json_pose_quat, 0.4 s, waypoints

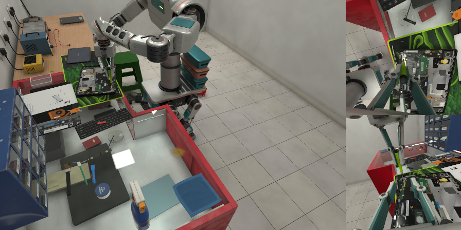R 521 111 898, 10 95 -30, 99 -10 3, 42. L 527 231 923, 1 0 -100, 89 -45 1, 13. Camera 671 1339 1595, -33 -65 -68, -90 43 3
{"right": {"position": [0.521, 0.111, 0.898], "rotation": [0.389, -0.591, -0.548, -0.446], "gripper": 0.042}, "left": {"position": [0.527, 0.231, 0.923], "rotation": [0.004, 0.851, 0.525, 0.002], "gripper": 0.013}}

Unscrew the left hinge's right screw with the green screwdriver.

{"right": {"rotation": [0.389, -0.591, -0.549, -0.445]}, "left": {"position": [0.527, 0.233, 0.917], "rotation": [0.001, 0.472, 0.881, 0.000], "gripper": 0.000}}
